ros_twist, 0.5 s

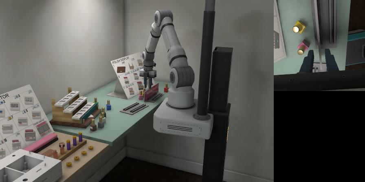R 374 -428 104, 0 0 -100, -99 12 0, 25. Camera -242 1734 807, 29 -90 -31, -95 -31 1

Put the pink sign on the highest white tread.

twist: {linear: {x: 0.000, y: -0.001, z: -0.058}, angular: {x: 0.00, y: 0.00, z: -0.02}}
gripper: {position: 0.025}
